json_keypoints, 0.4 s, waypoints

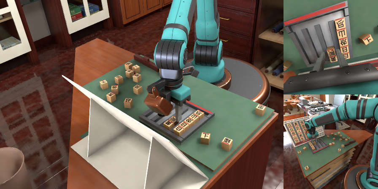R 597 450 773, 0 0 -100, -21 98 0, 36. Camera 1037 1113 1430, -36 -73 -58, -86 51 -9
{"arm": {"points": [596.7, 450.0, 892.7, 602.4, 422.8, 772.7, 590.9, 477.4, 772.7]}}

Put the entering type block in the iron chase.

{"arm": {"points": [567.5, 389.0, 908.8, 558.0, 362.6, 788.8, 576.3, 415.3, 788.7]}}
